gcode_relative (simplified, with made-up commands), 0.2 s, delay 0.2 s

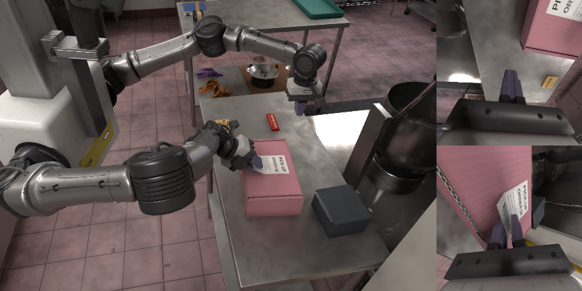R 557 40 106, 75 15 -64, 63 13 77, 11. L 678 221 188, 0 0 -100, -98 -19 0, 0. Base. Camera 530 -600 778, -10 72 -69, 99 14 0

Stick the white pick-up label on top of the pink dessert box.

T1 G91 G1 X-12.0 Y-2.4 Z4.4
